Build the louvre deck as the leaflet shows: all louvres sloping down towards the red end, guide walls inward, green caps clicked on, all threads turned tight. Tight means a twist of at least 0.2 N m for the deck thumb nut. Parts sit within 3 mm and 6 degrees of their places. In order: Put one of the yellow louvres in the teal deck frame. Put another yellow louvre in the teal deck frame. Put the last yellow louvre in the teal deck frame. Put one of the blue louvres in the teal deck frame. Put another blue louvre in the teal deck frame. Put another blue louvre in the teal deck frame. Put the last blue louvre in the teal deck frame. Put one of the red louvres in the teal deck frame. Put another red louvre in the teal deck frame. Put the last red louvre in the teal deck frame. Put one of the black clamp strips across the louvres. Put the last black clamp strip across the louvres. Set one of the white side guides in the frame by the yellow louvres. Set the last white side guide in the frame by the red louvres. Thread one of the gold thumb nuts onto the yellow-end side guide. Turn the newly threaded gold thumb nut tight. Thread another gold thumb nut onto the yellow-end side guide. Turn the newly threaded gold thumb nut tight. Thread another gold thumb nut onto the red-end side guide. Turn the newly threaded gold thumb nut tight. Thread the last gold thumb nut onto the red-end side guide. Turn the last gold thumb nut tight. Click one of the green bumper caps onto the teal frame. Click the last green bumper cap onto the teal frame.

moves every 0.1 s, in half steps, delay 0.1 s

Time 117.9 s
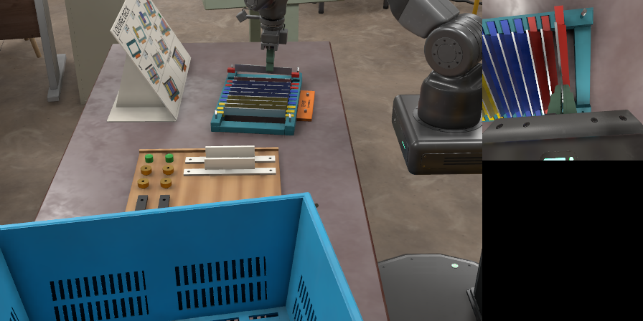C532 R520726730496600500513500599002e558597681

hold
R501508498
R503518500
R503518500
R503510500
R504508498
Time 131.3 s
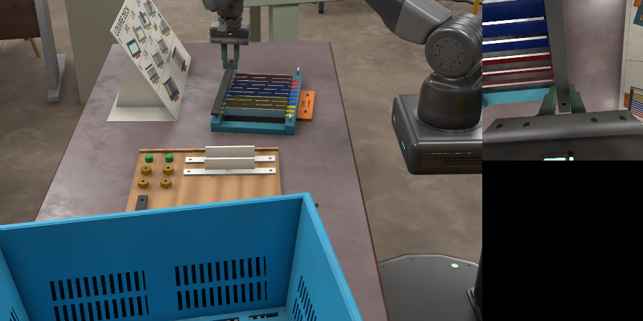C532 R492728738497600503401497513021e545614682

R501506498
hold
hold
R502502497
R502506497
R502510497
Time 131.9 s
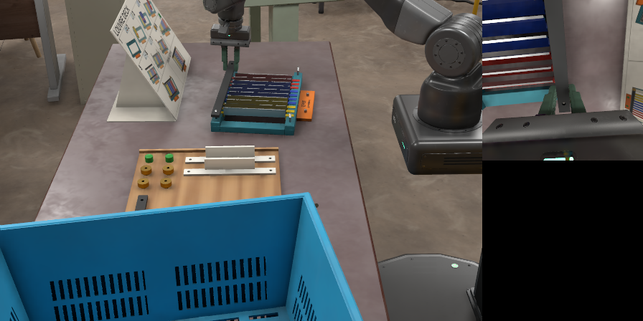C532 R492729738497600502401497513021e545615682

R501510498
R501514498497500498500
R501518498494500495500
R501514498
R501502498498500499500
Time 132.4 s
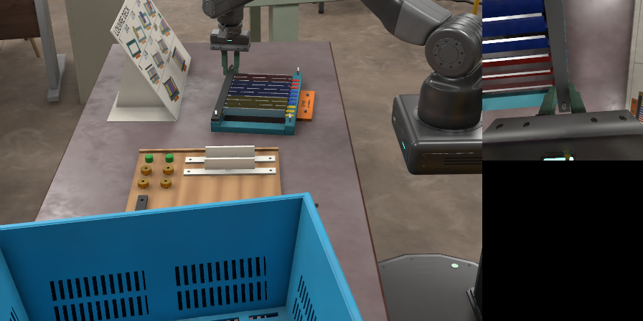C532 R492734738499600500401499513021e543619684

hold
hold
R501498498500500500510
R501498498500500500508
hold
hold
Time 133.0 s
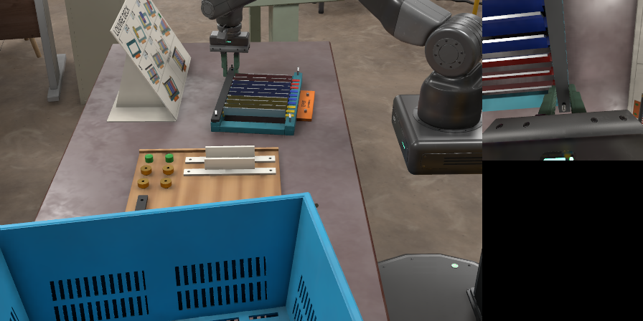C532 R492734738500600500401500513030e543620684

R501484498
R501458498
R497440480500500500505
R489438450500498500500
R479452420
